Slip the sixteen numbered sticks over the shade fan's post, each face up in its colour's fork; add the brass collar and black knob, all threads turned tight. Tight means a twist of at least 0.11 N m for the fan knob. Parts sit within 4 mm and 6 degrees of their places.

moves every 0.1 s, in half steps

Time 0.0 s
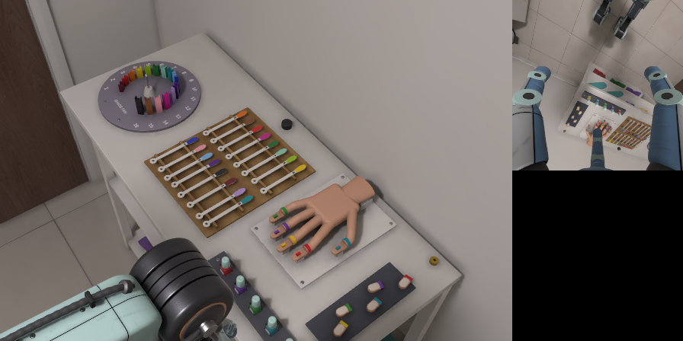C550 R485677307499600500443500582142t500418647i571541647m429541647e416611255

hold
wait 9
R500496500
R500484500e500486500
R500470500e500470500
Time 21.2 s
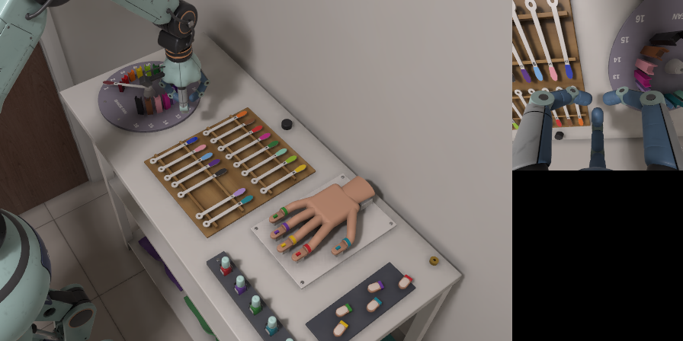C550 R463735493500600501502499600019t500483632i515508633m485509633e422613443

R558508439500582500500
R561510436501580502500
R566520432501572502500
R566532432500558500500
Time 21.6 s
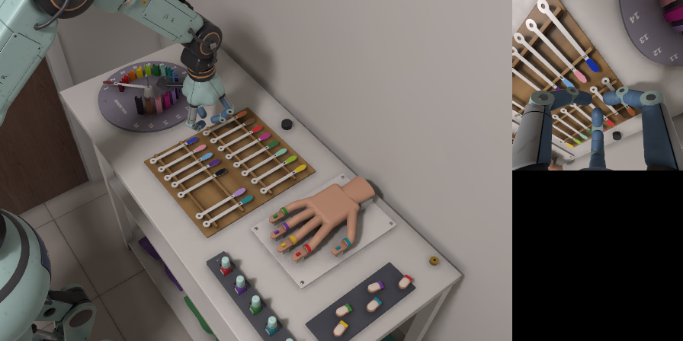C550 R476738479500600501558500582019t500483632i515508633m485509633e429615438

R544542454500532500500
R520548477
R504530494
R502510499497500499500
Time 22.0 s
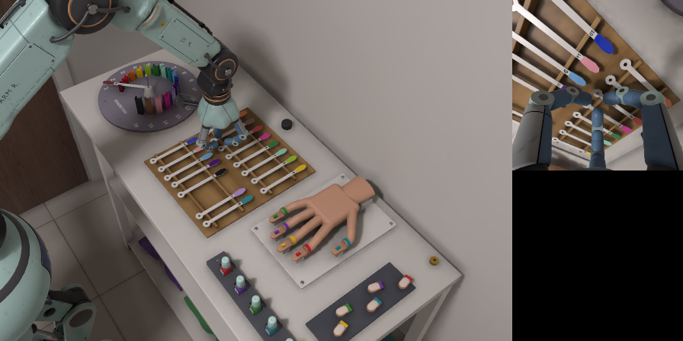C550 R482746473499600501569500572019t500483632i515508633m485509633e435620436

hold
hold
R500512500500498500500
R502522499500496500500
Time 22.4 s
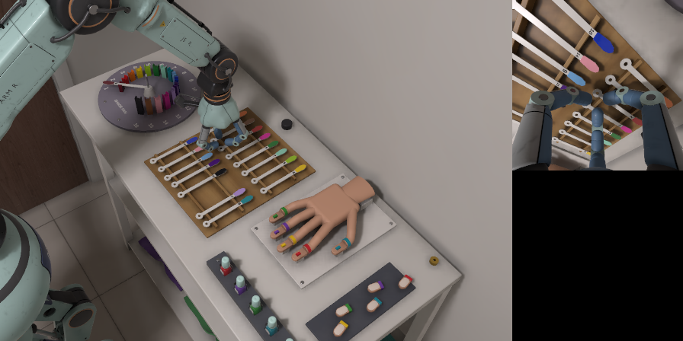C550 R482747473500600500569500573019t500483632i515508633m485509633e435621437

R502528499
R502524499
R500516500
R500504500
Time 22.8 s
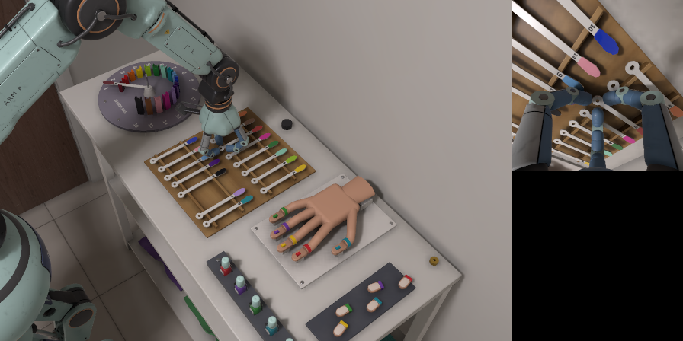C550 R483752473500600500568500573019t500483632i515508633m485509633e437624438

hold
hold
Rt500505501i495497500m505498500
hold
Rt500505500m505497500
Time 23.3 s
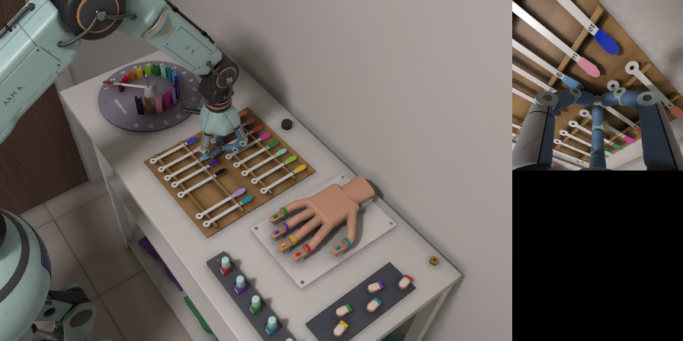C550 R483752473500600500568500573010t500487633i511506633m488507633e437624438

Rt500505500i495497500m504497500
Rt500501499i499500499m501499499
Rt500502497i496498497m503498497
R500496500t500503496i495498496m504497496
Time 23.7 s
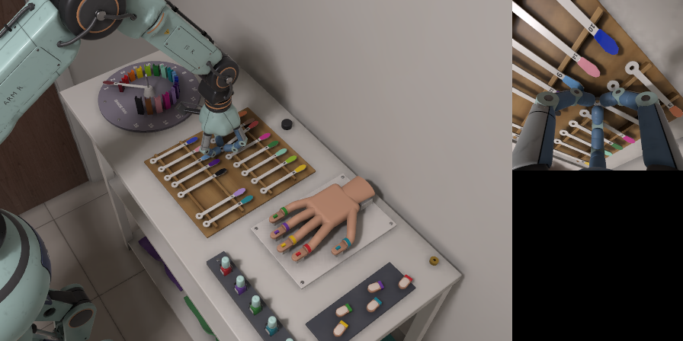C550 R483752473500600500568500573010t500487633i511506633m488507633e437624438

R500472500
R496444506500494500500t500503498i496498497m505498497
R478422522500468500500
R457414543500438500500
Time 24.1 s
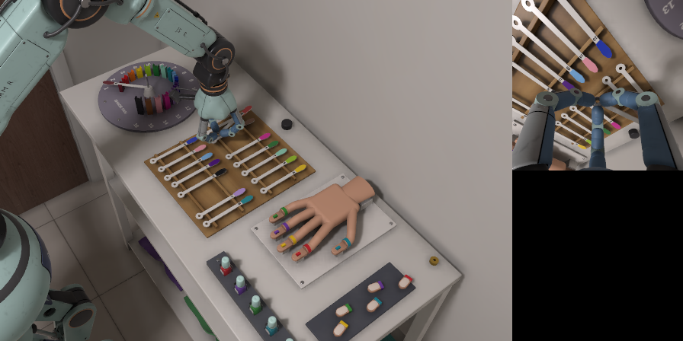C550 R480739476500600500555500583010t500487633i511506633m489507633e432617436

R440440562500420500500
R430472571500412500500
R431494573498412501500
R435498572500412500500
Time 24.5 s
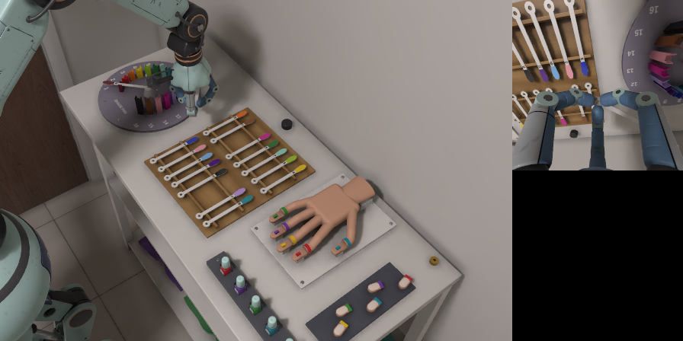C550 R465733491500600500494500600010t500487633i511506633m489507633e423612441

R434500568500410500500
R435500565500412500500
R432502570500412500500
R430502575500412500500
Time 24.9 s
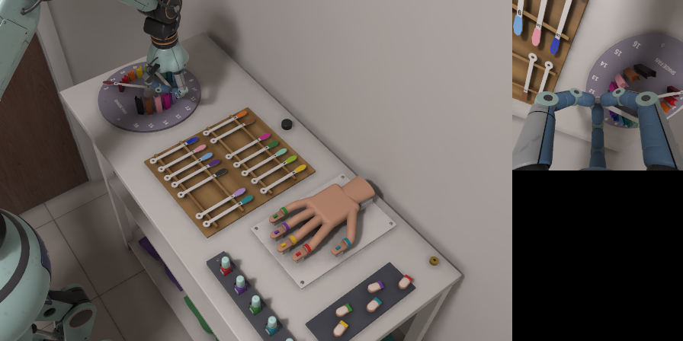C550 R451733505500600500434501575010t500487633i511506633m489507633e417613448

R421500580500414500500
R420498583501424502500
R432500568501450502500
R452500551500476500500
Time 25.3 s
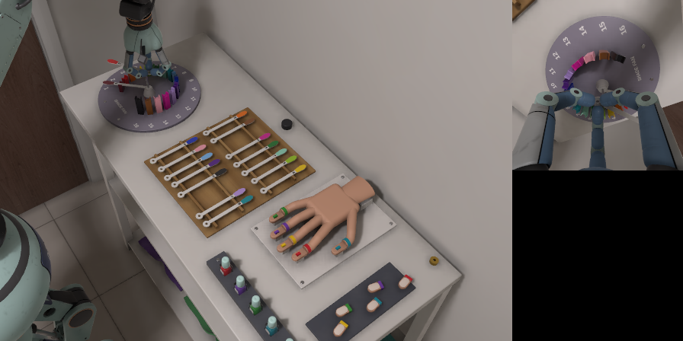C550 R435733521500600499407500536010t500487633i511506633m489507633e409617457

R475500527
R492500509
R500500500503500501500
hold
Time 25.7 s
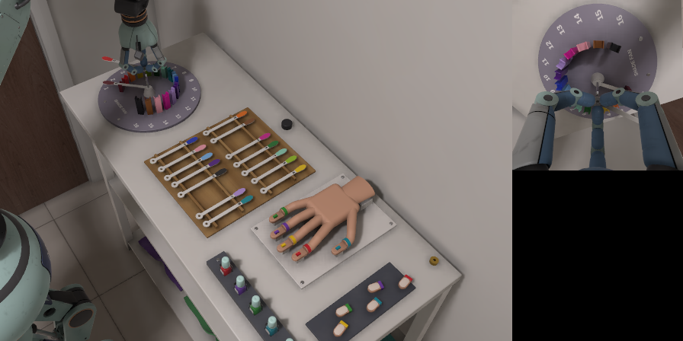C550 R433733523500600500406500535010t500487633i511506633m489507633e407618458

hold
R502502499500502500500
R502506499501506502500t500502499i495497496
R500508500501512504500
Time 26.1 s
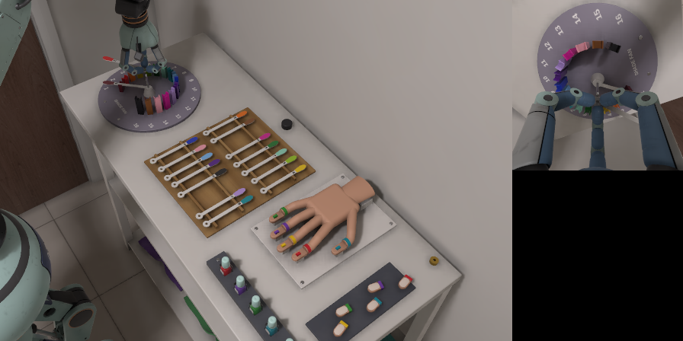C550 R434734523499600500407499538010t500487633i511506633m489507633e408619458

R501510502501514504500
R503512501501512502500t500502499i496498497m504498497
R500510500
R500508500503502501500
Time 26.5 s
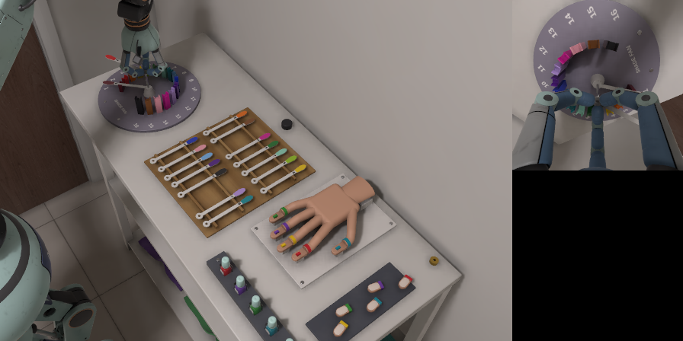C550 R434736524498600501410497544010t500487633i511506633m489506633e409620459

R500506500
R500506500500500500500
R500506500
R500506500
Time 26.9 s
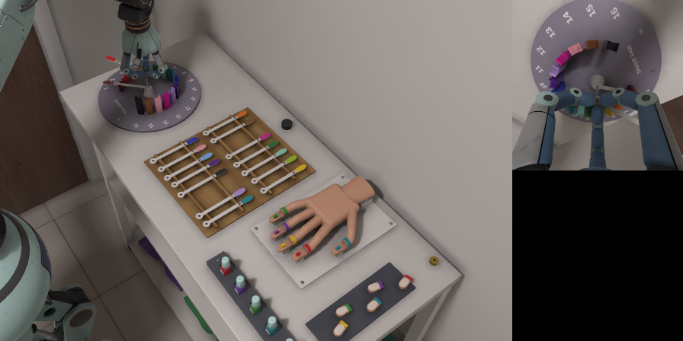C550 R434737524497600501410497544010t500487633i511506633m489506633e409621459

R500508500
R500512500
R500512500
R500512500
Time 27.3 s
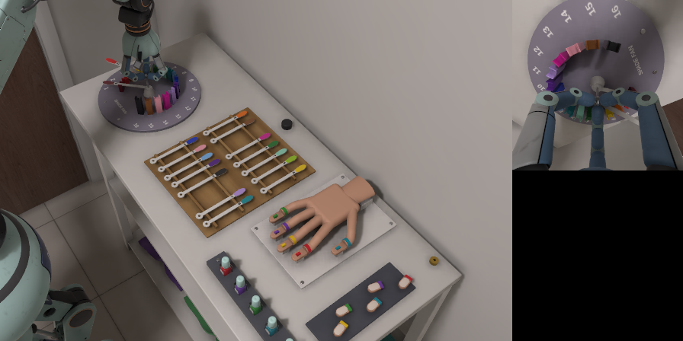C550 R434739524497600501410497544010t500487633i511506633m489506633e409622460

R500512500
R500510500
R500510500
R500512500
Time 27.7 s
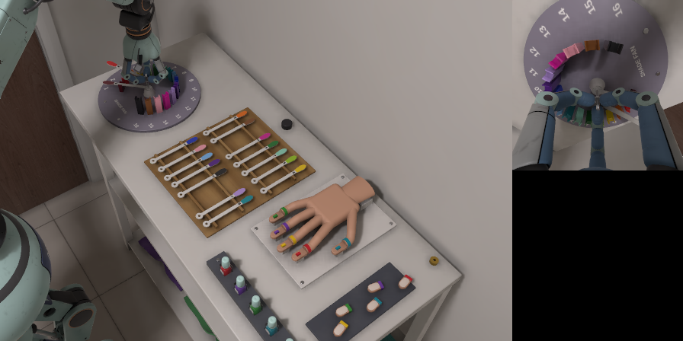C550 R434742523497600501410497544010t500487633i511506633m489506633e410623461

R501512502
R500510500
R500510500
R502512499m504499498
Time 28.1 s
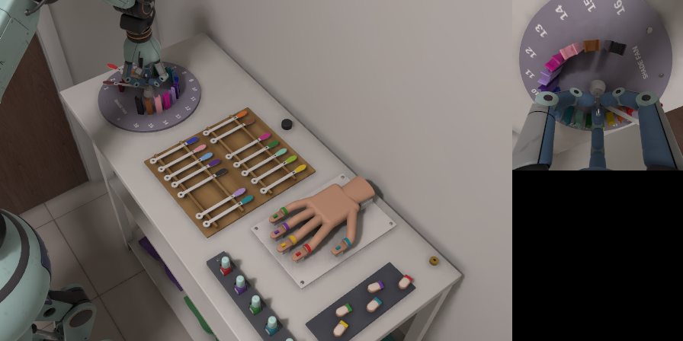C550 R434744524497600501410497544010t500487633i511506633m489506633e410624461

R500512500
R500510500
R500506500
hold
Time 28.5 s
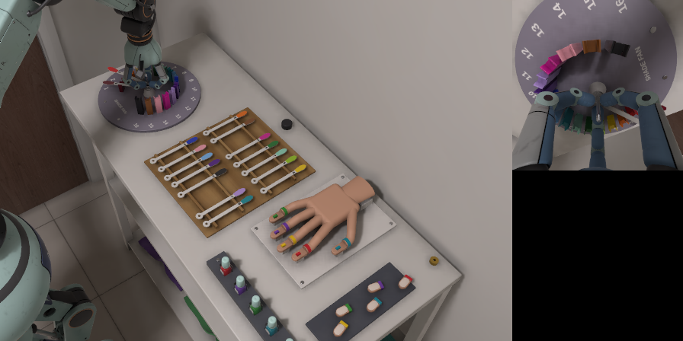C550 R434746524497600501410497544010t500487633i511506633m489507633e410626462

hold
R500506500498502494500
R500510500495502491500
R500512500
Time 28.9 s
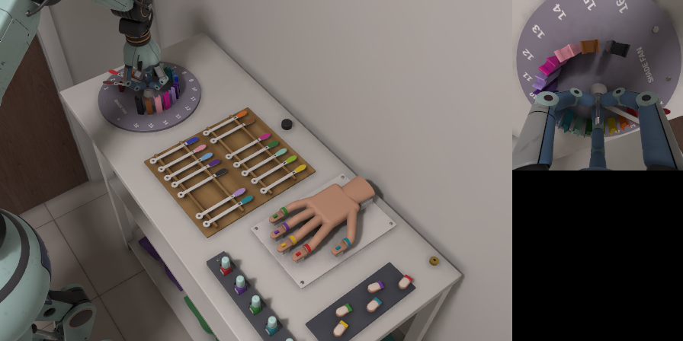C550 R434747524501600499411501545010t500487633i511506633m489507633e409626463

R500510500
R500508500
hold
hold
R500500500t500501499i497498498m503498498
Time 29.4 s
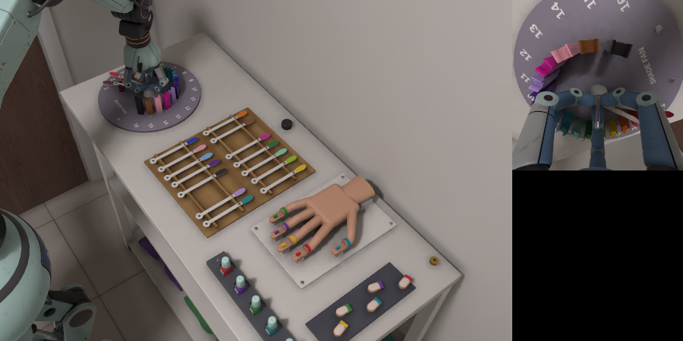C550 R434748524501600499411502545010t500487633i511506633m489507633e409627464

R500498500t500501500i499499500m501499500
Rt500499500i501501500m499501500
R500492500t500497500i503502500m497502500
R500472500t500495500i504503500m496503500
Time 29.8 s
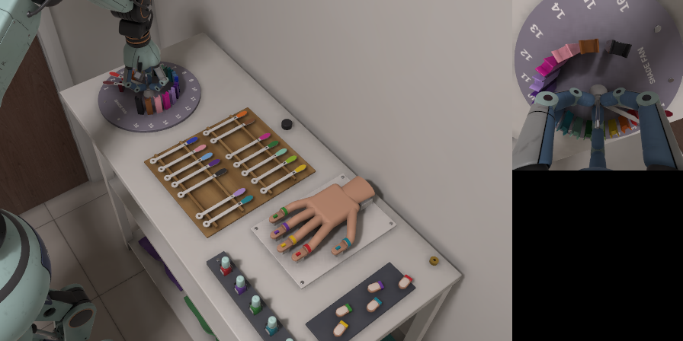C550 R434748524501600499411501545012t500486633i512507633m488507633e409627463

R503450497500506500500m497502500
R519432481500528500500t500498500
R538428462500552500500m499500500
R553456449501572502500
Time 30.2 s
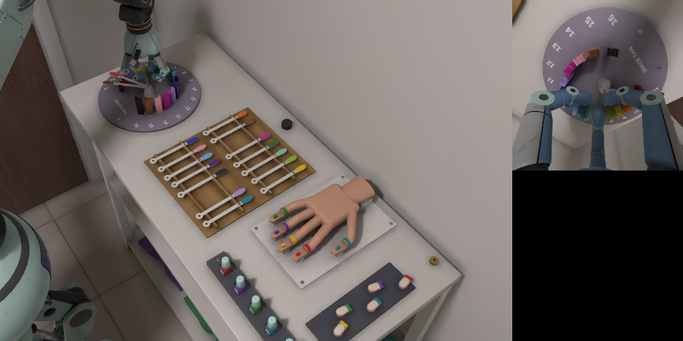C550 R438735520501600499421502562019t500482633i515509633m485509633e409618457

R559490443503584501500
R559508443500588500500
R554508447500588500500
R553508449501588502500
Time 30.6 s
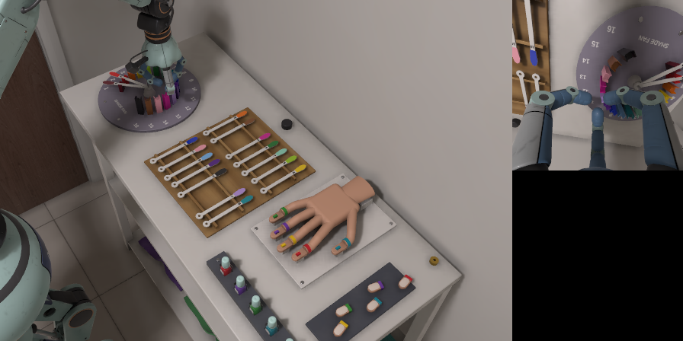C550 R450734508501600500475500597019t500482633i515509633m485509633e415615451

R554508447501588502500
R558508445500586500500
R561510442500588500500
R566520437500584500500
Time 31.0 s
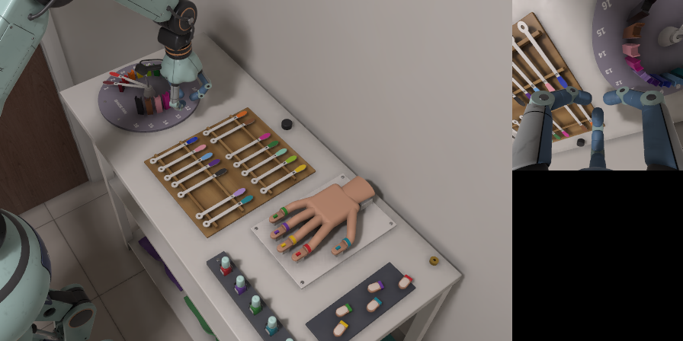C550 R462736496500600500539500592019t500482633i515509633m485509633e422615445

R567532434500576500500
R548546453500546500500
R522550478500516500500
R506534494
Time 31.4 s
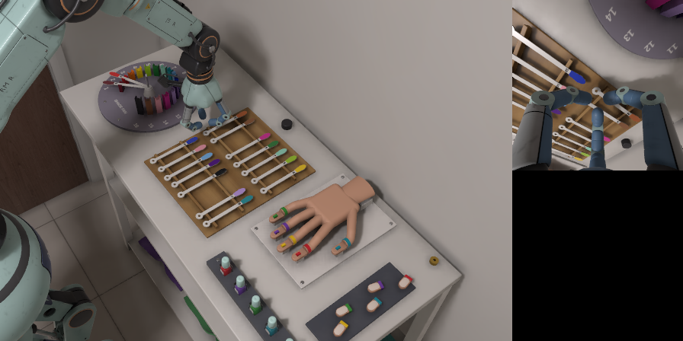C550 R473745486499600500569500572019t500482633i515509633m485509633e429620443

hold
R500500500
hold
R500502500
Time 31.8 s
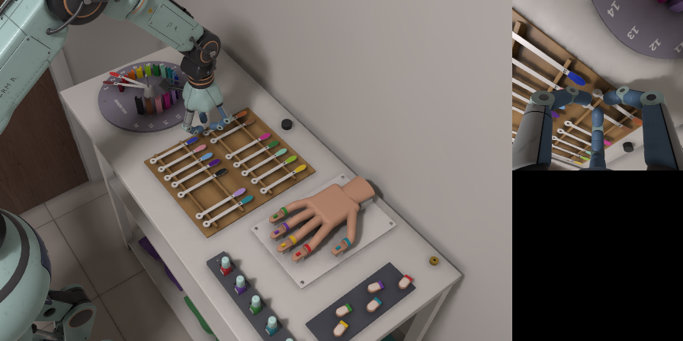C550 R473746486500600500569500572019t500482633i515509633m485509633e430621443

R500512500500498500500
R502522499500496500500
R504524499
R502524499
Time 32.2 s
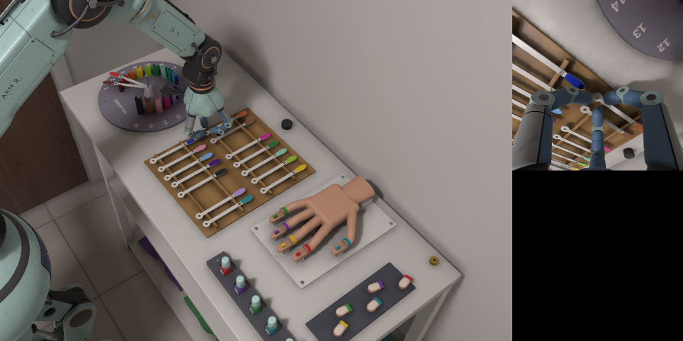C550 R473751485500600500568500574019t500482633i515509633m485509633e431623444

hold
R500504500
hold
hold
Rt500506500i495497500m505497500
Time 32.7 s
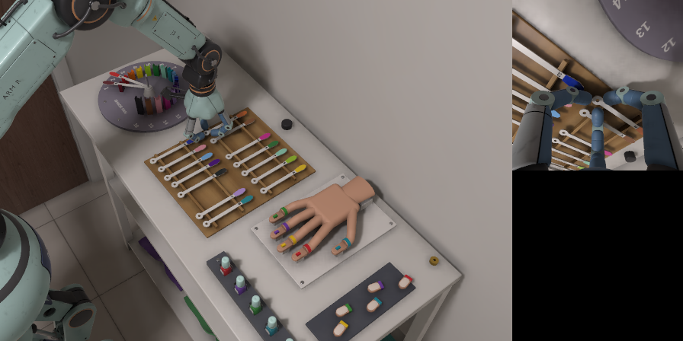C550 R473752485500600500568500574019t500482633i515509633m485509633e432624445

hold
hold
Rt500505499i495497499m505497499
Rt500500499i499499499m501499499
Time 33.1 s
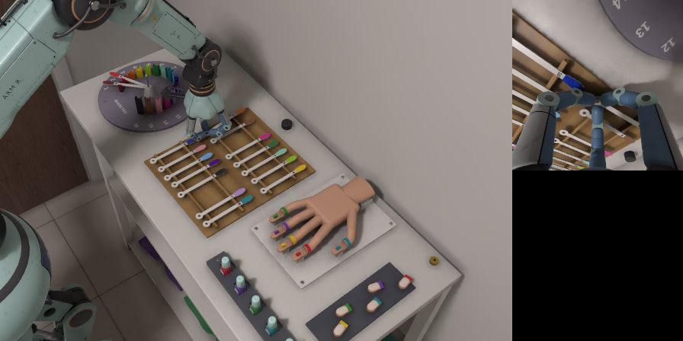C550 R473752485500600500568500574009t500488634i511506634m489507634e432624445

Rt500502498i496498497m504498497
R500486500t500503497i495497496m505497496
R498460501500496500500
R489434512500478500500
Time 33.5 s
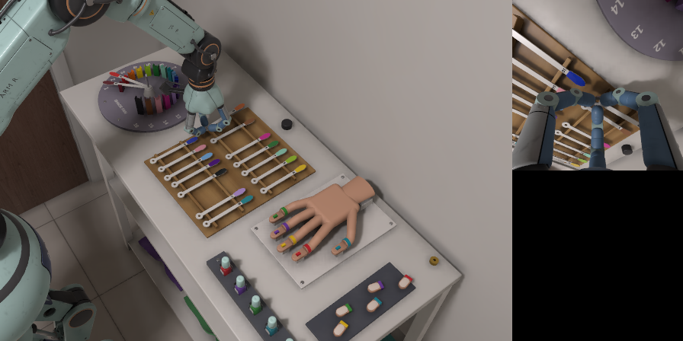C550 R473746486500600500565500576009t500487633i511506633m489506633e430622443

R471418528500448500500t500503498
R455428542500428500500
R442456555500418500500
R436482563498412501500
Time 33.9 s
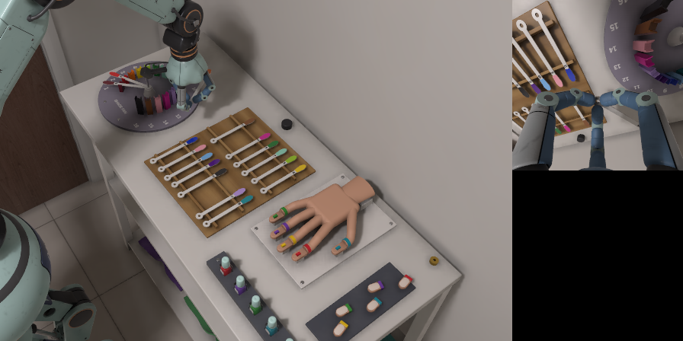C550 R463733496500600500517500599009t500487633i511506633m489506633e422614444

R436494563500414500500
R434500563500412500500
R434500563500414500500
R431500566500416500500
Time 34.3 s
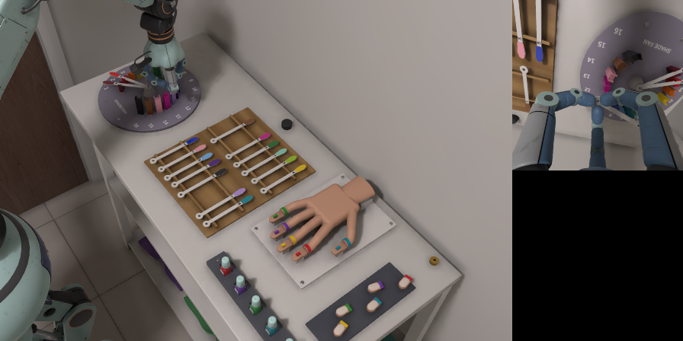C550 R448733509500600500454500589009t500487633i511506633m489506633e415615450

R425502573500418500500
R428500570500434500500
R442500555502462499500
R462500533503484501500
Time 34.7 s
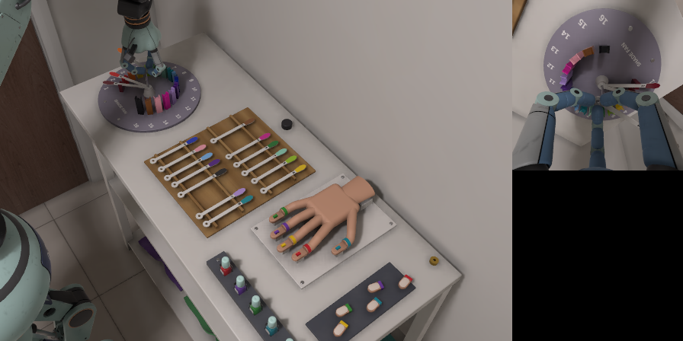C550 R435733522500600500422500563009t500487633i511506633m489506633e408618457

R484500516
R499500503500500500500
R502500499
hold
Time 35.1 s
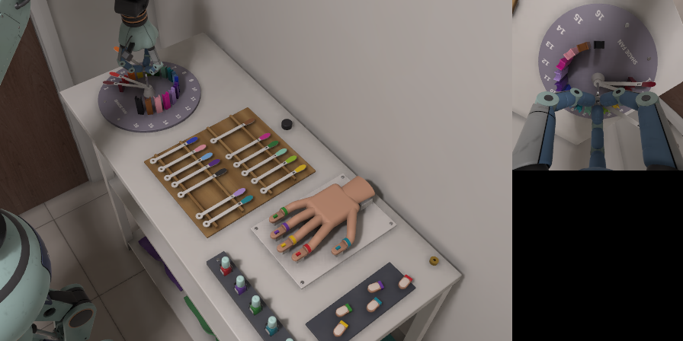C550 R434733523500600500422500562009t500487633i511506633m489506633e407618458

R500502500500502500500
R501508502499506498500
R503512501497506499500
R500512500
